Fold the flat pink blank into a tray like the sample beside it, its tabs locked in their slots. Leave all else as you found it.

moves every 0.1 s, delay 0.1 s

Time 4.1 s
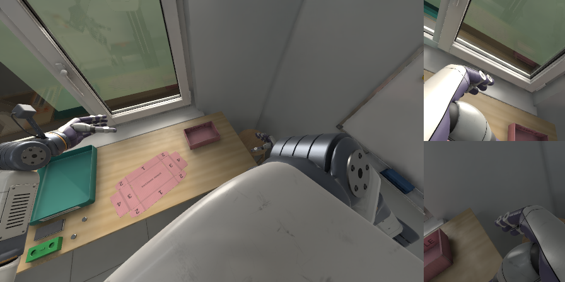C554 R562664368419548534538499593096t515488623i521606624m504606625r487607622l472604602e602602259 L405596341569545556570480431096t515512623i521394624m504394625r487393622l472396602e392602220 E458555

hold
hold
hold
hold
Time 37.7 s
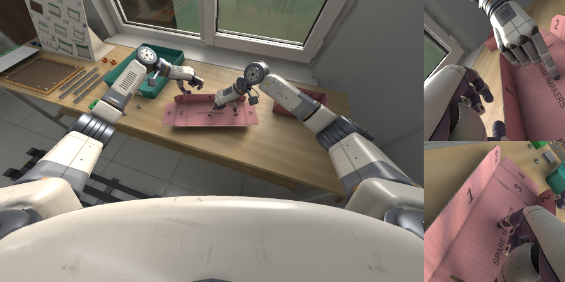C560 R513624361500600501400500500072t515487622i515605624m506544574r490540566l479539560e594587307 L480612385539592504408539493017t519475607i517431608m506457575r490460566l478461559e413587311 E500560

L468500524501503488500t498500500
L482501514
hold
hold
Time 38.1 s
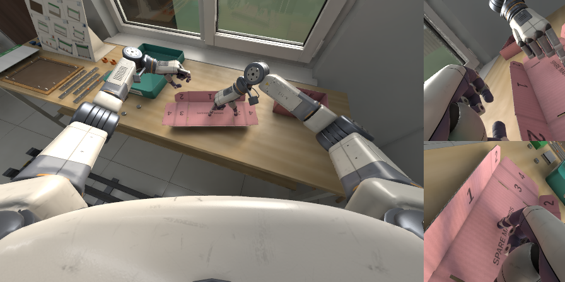C560 R513624361500600501400500500072t515487622i515605624m506544574r490540566l479539560e594587307 L469610393553585503415553497017t518476607i517431608m506457575r490460566l478461559e418581316 E500560

hold
L500503503499500500500
hold
hold
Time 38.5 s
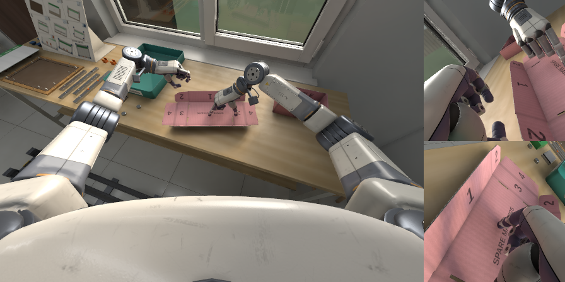C560 R513624361500600501400500500072t515487622i515605624m506544574r490540566l479539560e594587307 L469610393553585503415553497017t517476607i517431608m506457575r490460566l478461559e418581316 E500560

hold
L500515505
L500526506
L500532500
L500526492
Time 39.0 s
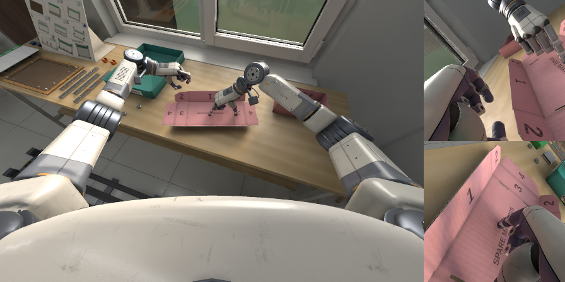C560 R513624361500600501400500500072t515487622i515605624m506544574r490540566l479539560e594587307 L469612394553585503415553497017t517476607i517431608m506457575r490460566l478461559e421581317 E500560

L499513482
L501500476e468524473
L507491474
L515490475
